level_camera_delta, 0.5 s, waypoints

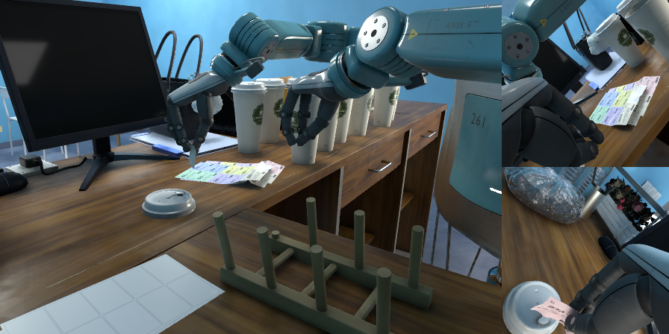R -115 172 671, -9 99 -6, -99 -10 -5, 0, tips 16 33 124, 21 46 124, 4 45 124. L 82 144 614, -21 94 28, 56 35 -75, 0, tips 12 -42 122, 24 -49 125, 2 -51 126. Camera 1242, 0 30 95, 100 0 0

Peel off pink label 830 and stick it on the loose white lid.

R478531469499491503500t500504499i500497499m500499499 L511495483500500499500t502490496i499507496m501505497
